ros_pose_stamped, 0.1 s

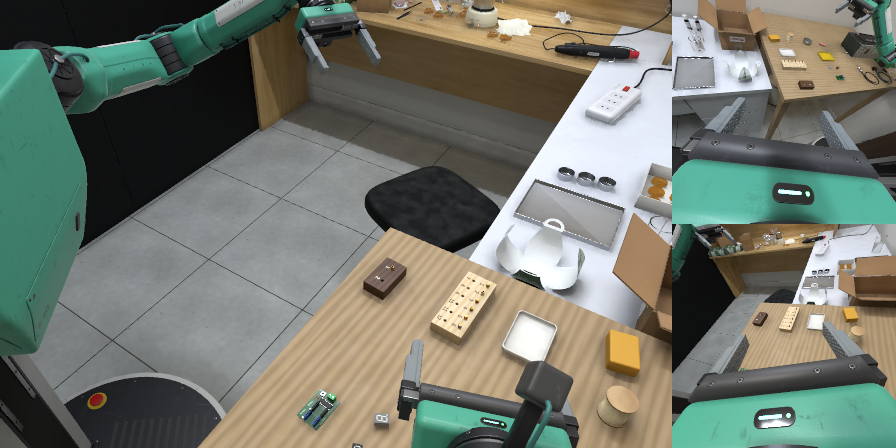R 636 -280 218, 30 88 -38, 95 -33 -1, 110. L 589 373 237, 36 -80 -48, -88 -46 10, 109. Camera 475 -535 640, 7 75 -66, 99 -10 -1
right_pose: {position: {x: 0.6358, y: -0.2795, z: 0.2179}, orientation: {x: -0.677, y: -0.480, z: -0.452, w: 0.327}}
right_gripper: {position: 0.1100}
left_pose: {position: {x: 0.5890, y: 0.3727, z: 0.2369}, orientation: {x: 0.748, y: -0.426, z: 0.413, w: 0.298}}
left_gripper: {position: 0.1090}

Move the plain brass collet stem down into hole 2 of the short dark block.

right_pose: {position: {x: 0.6357, y: -0.2800, z: 0.2177}, orientation: {x: -0.677, y: -0.480, z: -0.453, w: 0.327}}
left_pose: {position: {x: 0.5887, y: 0.3303, z: 0.2266}, orientation: {x: 0.780, y: -0.404, z: 0.392, w: 0.273}}
left_gripper: {position: 0.1030}
